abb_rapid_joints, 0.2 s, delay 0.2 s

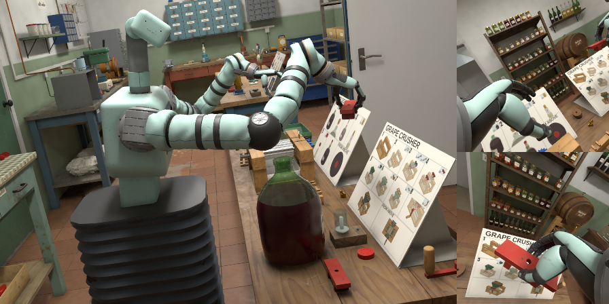R joints 81 37 -36 87 82 -116 117, 632 -100 1120, 14 31 -94, 91 -41 0, 29, tips 12 17 104, 20 58 105, 5 58 105. L joints 25 62 18 120 97 -85 54, 491 320 1121, 31 -40 -86, -93 8 -37, 62, tips 13 -1 104, 20 -77 105, 5 -76 105. Torso joints 244. Base. Camera 274 -1403 1409, 0 96 -27, 99 -4 -15
T_ROB_R: MoveAbsJ [80.9,37.1,-35.9,86.6,81.6,-116.2,116.9], vmax, fine, tool0;
T_ROB_R: g_MoveTo 28.9;
T_ROB_R: Set_thumb [12.3,16.8,104.5];
T_ROB_R: Set_index [19.9,58.4,105.3];
T_ROB_R: Set_middle [5.0,58.3,105.1];
T_ROB_L: MoveAbsJ [24.8,61.7,18.3,120.1,97.0,-84.9,54.2], vmax, fine, tool0;
T_ROB_L: g_MoveTo 62.4;
T_ROB_L: Set_thumb [12.6,-1.4,104.2];
T_ROB_L: Set_index [19.7,-76.6,105.3];
T_ROB_L: Set_middle [4.9,-76.3,105.3];
Set_torso [244.4];
Set_base [0.0,0.0,0.0];

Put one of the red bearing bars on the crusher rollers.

T_ROB_R: MoveAbsJ [81.3,36.7,-36.2,86.3,81.6,-116.5,117.3], vmax, fine, tool0;
T_ROB_R: g_MoveTo 14.0;
T_ROB_R: Set_thumb [13.1,33.8,100.5];
T_ROB_R: Set_index [19.1,50.7,103.4];
T_ROB_R: Set_middle [4.7,49.2,102.1];
T_ROB_L: MoveAbsJ [24.2,61.4,18.9,119.7,97.4,-84.8,53.4], vmax, fine, tool0;
T_ROB_L: g_MoveTo 62.2;
T_ROB_L: Set_thumb [12.6,-1.7,104.2];
T_ROB_L: Set_index [19.7,-76.8,105.3];
Set_base [0.0,9.3,0.9];
